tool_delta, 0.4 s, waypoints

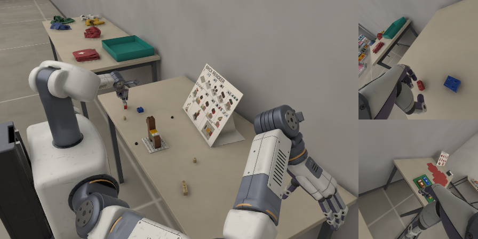R 292 524 455, 0 100 0, 80 0 -60, 96, tips 15 -12 123, 21 106 124, 4 106 125, -13 107 122, -28 104 102. L -334 803 1497, 0 100 -1, 3 -1 -100, 24, tips 16 -19 107, 16 -74 107, 7 -43 74, -10 -40 66, -21 -39 59. Base. Camera 853, -1 53 85, 100 2 0

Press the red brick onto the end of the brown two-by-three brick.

R500500500 L488473521501500496500t500500500i500500500m500500499r500500500l501500499
